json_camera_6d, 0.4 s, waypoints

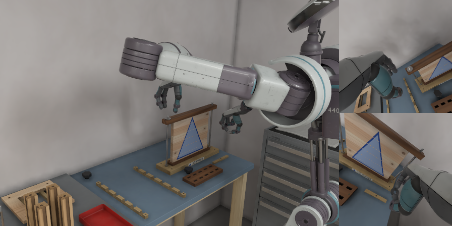R 330 104 1926, -3 94 33, -70 -26 67, 12, tips 25 35 135, 27 77 136, 9 56 79. L -1 -29 1629, -4 94 34, 71 27 -65, 54, tips 21 -21 153, 30 -95 155, 5 -95 154. Base. Camera 894, 3 -94 -33
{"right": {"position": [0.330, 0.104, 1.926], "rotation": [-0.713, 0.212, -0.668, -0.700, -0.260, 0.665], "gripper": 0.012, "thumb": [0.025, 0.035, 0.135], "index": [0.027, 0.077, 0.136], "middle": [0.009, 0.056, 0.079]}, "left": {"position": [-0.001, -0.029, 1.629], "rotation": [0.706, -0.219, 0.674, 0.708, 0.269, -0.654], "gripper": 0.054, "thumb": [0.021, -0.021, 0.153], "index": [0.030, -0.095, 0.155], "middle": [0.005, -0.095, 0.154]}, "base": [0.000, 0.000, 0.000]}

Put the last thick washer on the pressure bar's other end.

{"right": {"position": [0.301, -0.054, 1.919], "rotation": [-0.712, 0.212, -0.669, -0.701, -0.258, 0.665], "gripper": 0.000, "thumb": [0.028, 0.066, 0.117], "index": [0.032, 0.049, 0.118], "middle": [0.009, 0.056, 0.079]}, "left": {"position": [0.029, -0.029, 1.630], "rotation": [0.707, -0.219, 0.672, 0.706, 0.264, -0.657], "gripper": 0.054, "thumb": [0.021, -0.021, 0.153], "index": [0.030, -0.095, 0.155], "middle": [0.005, -0.096, 0.154]}, "base": [0.000, 0.000, 0.000]}
